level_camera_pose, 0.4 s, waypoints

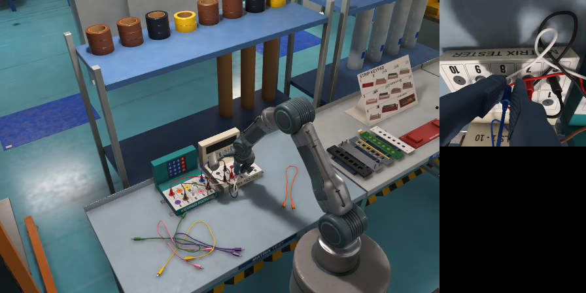R 42 1267 1388, -11 94 33, -97 -4 -22, 11. Base. Camera 1347, -2 63 78, 100 3 0
R510817597489594533403496478011 B500500500

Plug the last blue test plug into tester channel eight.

R511819599489594532403496478000
